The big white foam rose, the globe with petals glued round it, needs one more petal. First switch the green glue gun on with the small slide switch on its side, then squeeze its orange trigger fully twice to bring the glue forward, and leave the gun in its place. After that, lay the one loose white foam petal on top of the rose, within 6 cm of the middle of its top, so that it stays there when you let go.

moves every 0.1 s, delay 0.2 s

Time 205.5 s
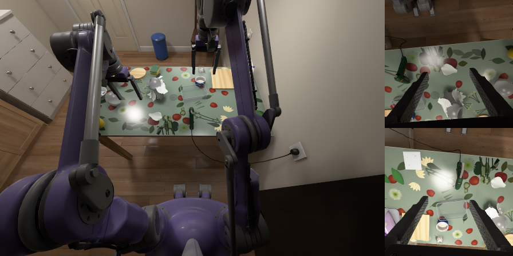C561 R513598373500600500400500501080e533575284 L431611347500600500400500501080e454554246

hold
R501505501500498502500 L505502502
R502514501501494505500 L512506505499500500500
R504522501501491508500 L520510509498500500500
R504529500502488510500 L525513512497500500500
R504532501502486511500 L528515513497500500500
R505532501502486511500 L529515513497500500500
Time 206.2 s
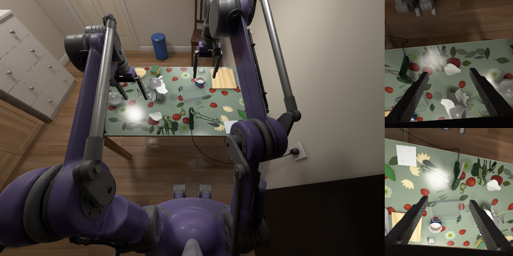C561 R514606374491600501401491490080e536569277 L437614350500600498400500501080e454554248

R505532501502486511500 L529515513497500500500
R505532500502486511500 L529514513497500500500
R505532500501486511500 L529515513497499499500
R505532500501486511500 L528515513497499499500
R505532501502486511500 L528515513497500500500
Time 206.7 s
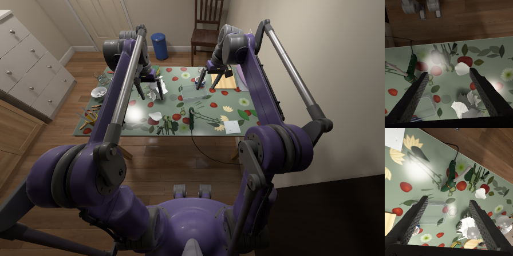C561 R517624374470595500411472464080e541564270 L453623357500600492400500500080e455557257

R505531500502486511500 L529515513497500500500
R505531500501486511500 L529514513497500500500
R505532500501486511500 L528514513497500500500
R504532499502486511500 L528515514498500500500
R503532498502486511500 L528516513497500499500
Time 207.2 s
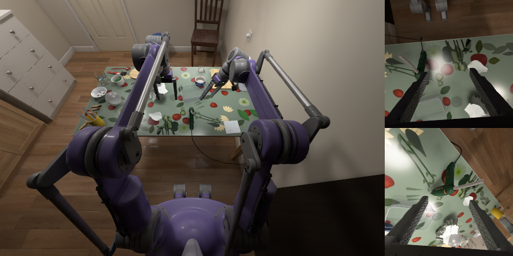C561 R519642374451587492432456441080e545567276 L469631364500599486400500500080e458562268

R503532497502486511500 L528516512497500499500
R501532497501486511500 L527517513497500500500
R500532497501486511500 L527518513497500500500
R498532496502486511500 L527519513497499500500
R495531494502486511500 L525520512498499500500
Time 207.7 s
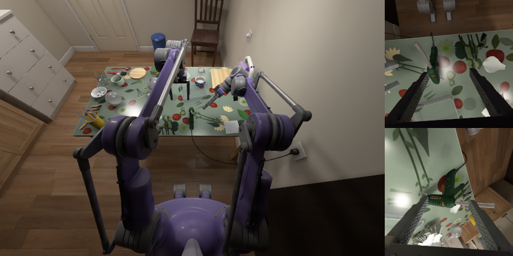C561 R521659373437575480461447425080e549577287 L484640371500598480400500500080e464571280

R493531493501486511500 L523522512497500499500
R491527492501487510500 L519522510
R491521493501490508500 L513520508498500500500
R492514494501493506500 L508514505
R494509496501495504500 L505510503499500500500
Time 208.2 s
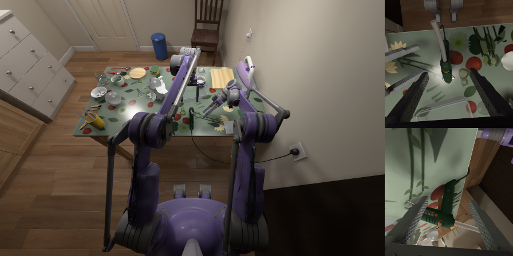C561 R517676369430562465492445417080e550591298 L497652377500597476400500499080e470583291

R496505498501497502500 L502506501
hold
R500500499 L500500500
hold
R501500500500500500460 L500500500500500500474
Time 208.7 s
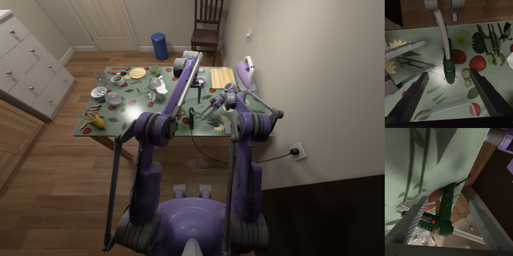C561 R515679368429559461501446416080e550595301 L499655379500597474400500499080e472587295

R500501500500500500460 L500509499500499500500
R498502499500500500460 L500523497
R496504497500500500460 L500532494500499500500
R495506496499500500460 L500534492500499500500
R494508495500500500460 L500529493
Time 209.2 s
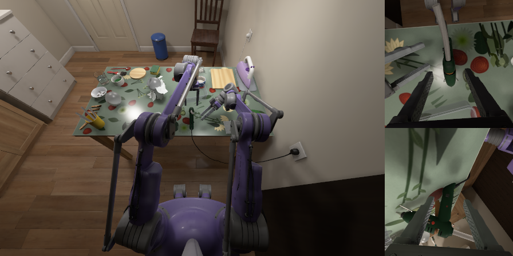C561 R514680367429559461501446416050e550595301 L499662378500597474400500498055e471587294

R493510494500499500472 L500521495500500500460
R492511493 L500512497500500500460
R490513492 L500504499500500500460
R489514491 L500501499
R489513492500499500500
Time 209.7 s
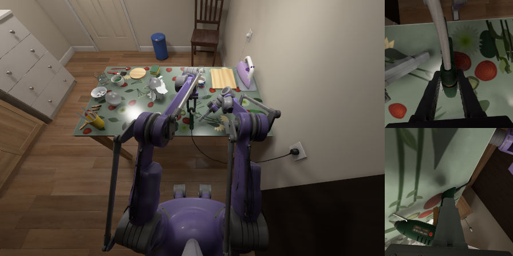C561 R511685364430559460502445416000e548596301 L499674375501597474400500498030e471586294

R489510494
R488506496
R490502498
R494498501
R497496504
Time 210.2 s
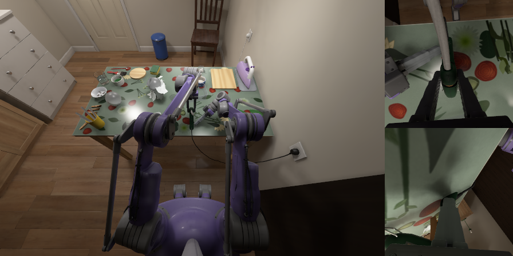C561 R504690360430559460502445416000e546597302 L499674375501597474400500497030e471586294

R498495504
R498494505
R498494505 L501501500
R497496504
R498496502
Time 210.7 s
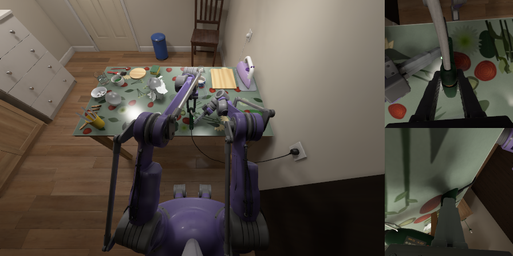C561 R503689362431559459502445416000e545597302 L498674375500597474400499498030e471586294

hold
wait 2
R499497502
R504498502
R508498502500501501540
R509495505500501501540
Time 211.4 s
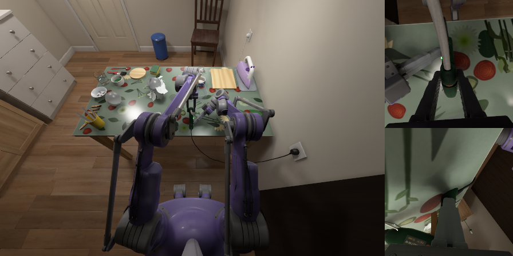C561 R503688362431560459502445416000e545597302 L498673375500597474400499498030e471587294

R509493508500500500540
R506495510500500500540
R502498510500500500536
R499499508
R497500505
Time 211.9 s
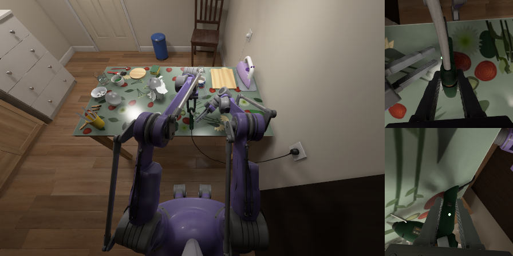C561 R507686365430559460502445416034e547598302 L498674375500597474400500497030e471586294

R493501502
R489502499
R484504497
R482504496500500500496
R488502494
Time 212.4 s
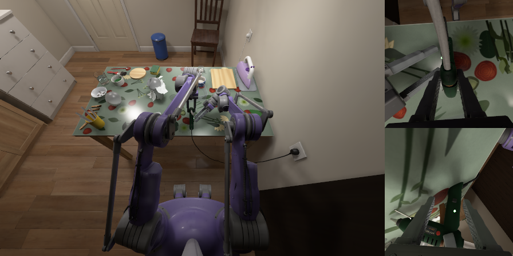C561 R504686368430559459502445416055e545600303 L498674375500597474400500497030e471586294

R497499493
R501499496
hold
R500499499500500500460
R500499499500500500460
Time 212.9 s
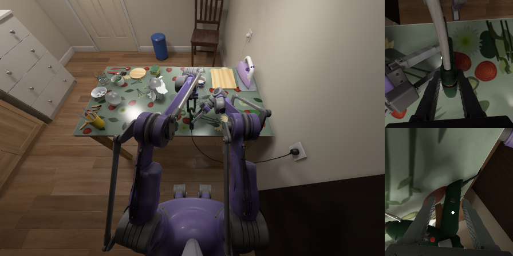C561 R499687365430559460502446416052e543598303 L499674375501597474400500497030e471586294

R500500500500500500490
R500501502501500500490
R500501503501500500514
R500502506
R500503509502501500521
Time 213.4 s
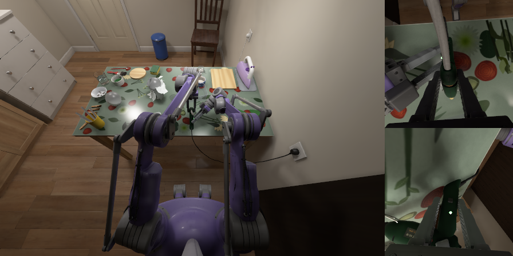C561 R499686364431559459502445417034e543598302 L499674375501597474400500497030e471586294

R500502505
R501501501500500500496
R501499497
R500498494
R500499496
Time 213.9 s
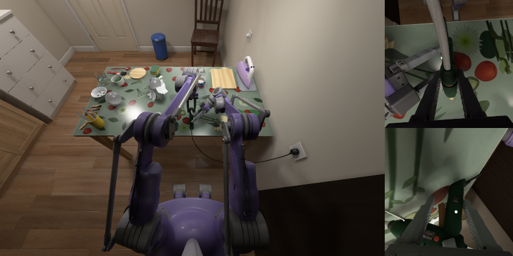C561 R499687366430559460502445416055e543599303 L499674375501597474400500497030e471586294

hold
R500500499500500500460
R500499499500500500460
R500500501500500500490
R500501502501500500490
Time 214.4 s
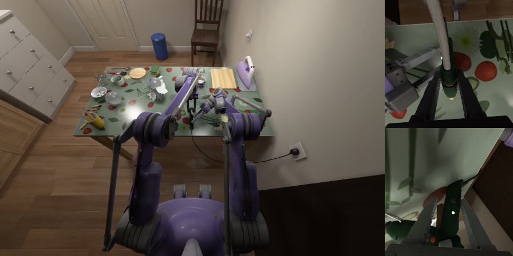C561 R499687365430559460502445416040e543598302 L499674375501597474400500497030e471586294

R500501502501500500490
R500501502501500500490
hold
hold
hold
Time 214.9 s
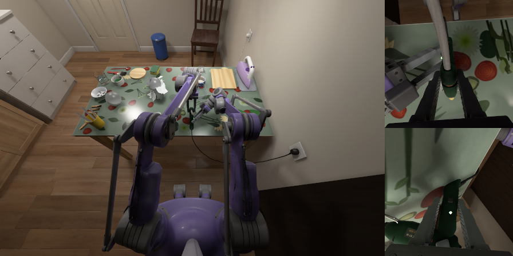C561 R499686364430559458503444417034e543598303 L499674375501597474400500497030e471586294

hold
R500502506502500500514
R500502509502500500523
hold
R501500502 L500501501500500500540
R504497503 L500501501500500500540
R508493506 L500501501500500500540
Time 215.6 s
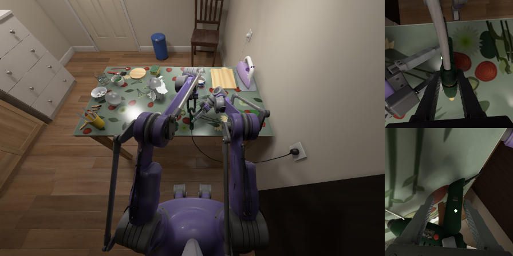C561 R499687366430559459503446416057e543599303 L499674375501597474400500497030e471586294

R513489508 L500498501500500500540
R517485510 L500493502500500500527
R520481511 L500484504
R522478512 L499477506500499500500
R522477513 L496473508502493500500
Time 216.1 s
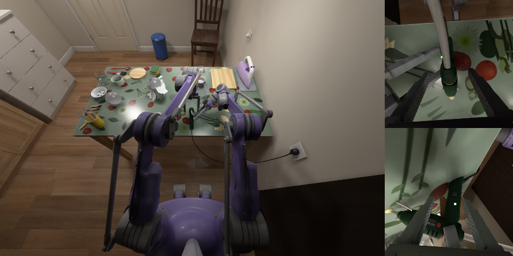C561 R505682370430559460503446416057e546599303 L499673375501597474400500497080e471586294

R521477512 L492473508504487501500
R517480510 L482482505504483501500
R513485508 L472493503504482501500
R509489506 L465502501505482501500
R506492504 L465508499505482501500
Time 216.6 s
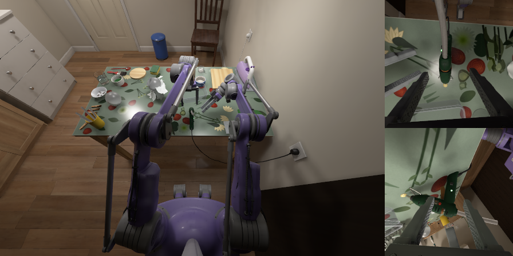C561 R516670376430559459503446416057e550601304 L494660379504598479402499480080e468583292

R503496502 L466510498505482501500
R501499500 L466510498505482501500
L465510498504482502500
R500500500 L465510498504482502500
L465510498505482501500
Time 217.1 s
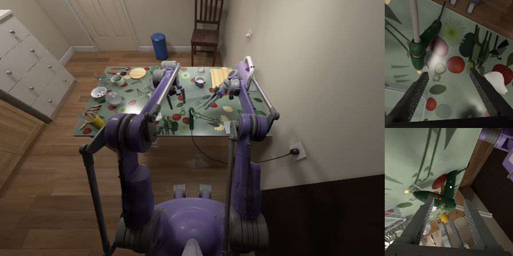C561 R519666378430559460503446416057e551602304 L475664378508599490415501448080e460574285

L465510498505483501500
L465510499505483501500
L465510499504482502500
L464510498504482502500
L465510498505482501500
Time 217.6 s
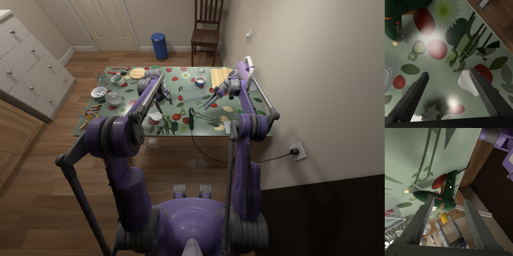C561 R519666378430559460503446416057e552602304 L456669378507600502437506423080e454570280

L468509498505484501500
L472508498504486501500
L478506499502489501500
L485504500501493501500
L493502500501496501500
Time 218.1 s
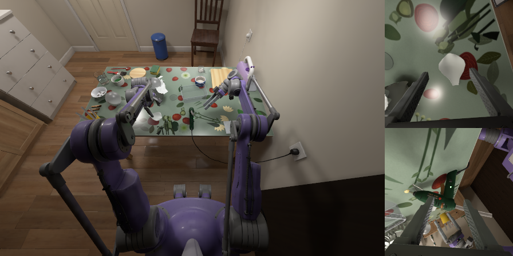C561 R519666378430559460503446416057e552602304 L438674377503599511464512407080e450568278

hold
hold
L500500500
L500502501
L501514502
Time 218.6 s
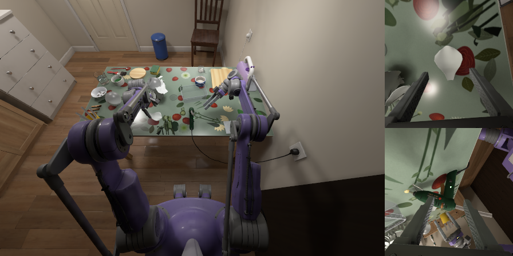C561 R519666378430559460503446416057e552602304 L434675376501599513471513405080e449568277

L502527504
L501532505
L501530505
L501523503
L500515502
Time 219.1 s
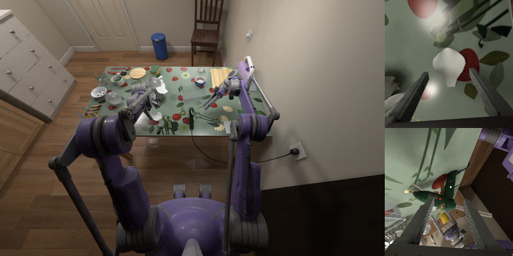C561 R519666378430559460503446416057e552602304 L434685378501599513471513405080e448572282

L500508501
hold
hold
L500499500500500500468
hold
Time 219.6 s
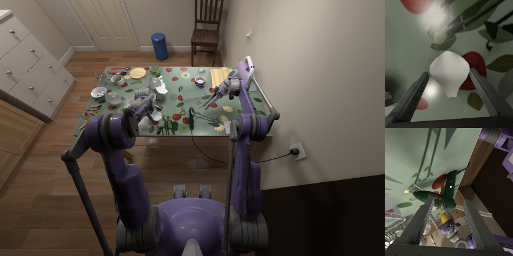C561 R519666378430559460503446416057e552602304 L435693379501599513471513405080e448576286

hold
hold
hold
hold
hold
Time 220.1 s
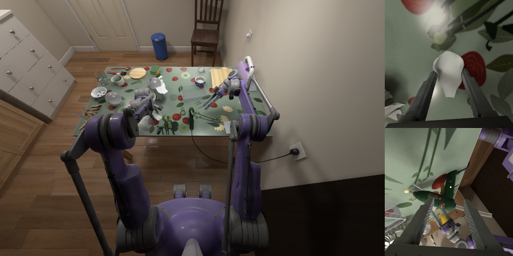C561 R519666378430559460503446416057e552602304 L435692379501599513471513405048e448576286

hold
R500497501 L500498500
R500489502e500487502 L500490502e500489502
R500480502e500472504 L500481503e499478506
R500476503e500462505 L500476504501500500500e499471507
R500481502e500464506 L499481502e499472508
R500486499e500469505 L500486498e499478508
R500496496e500482502 L500496495499500500500e499489506
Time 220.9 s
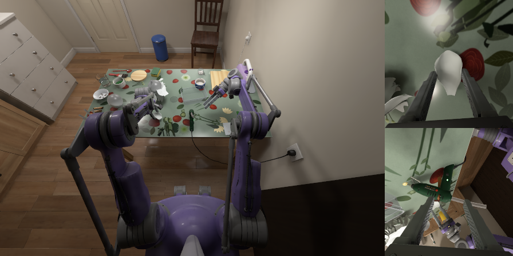C561 R519665379430559460503446416057e552599306 L435691381501599514471514405048e448575288

R500502496 L500502495
hold
hold
hold
hold
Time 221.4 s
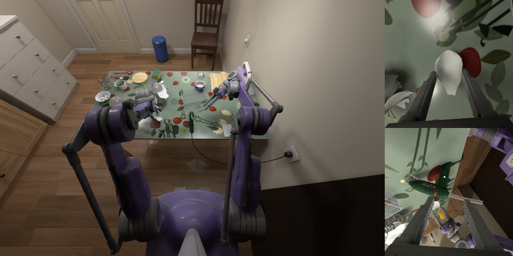C561 R519668378430559459503446416057e552596307 L434694379501599513471513405048e447574291

hold
hold
L500486500500498500500
L499472502499496500500
L499460506500495500500
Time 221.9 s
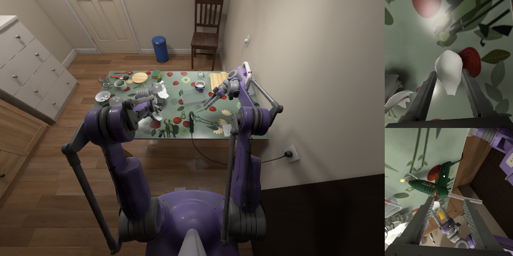C561 R519668379430559459503446416057e552596307 L434694379501599513471513405048e447574290

L498454512500494500500
L496454520500494500500
L495458528500494500500
L494464535500493500500
L493470540500493500500
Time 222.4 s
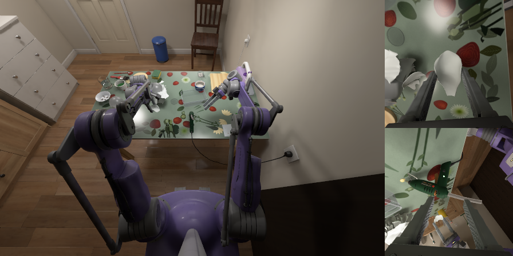C561 R519668379430559460503446416057e552596307 L433673385500599513480512403048e449569285

L493477538500495500500
R500500500 L493484534501496500500
L495491526501496500500
L497495517
L499498509
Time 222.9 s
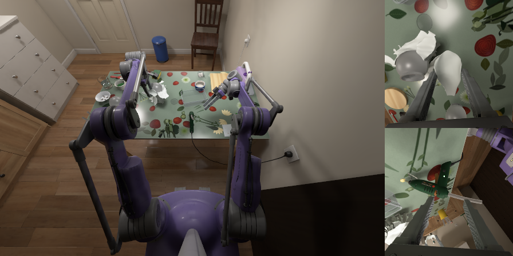C561 R519668379430559460503446416057e552596307 L430657404499599512491512401048e447579295

hold
L500500500
hold
L500500502
L500501512503500500500
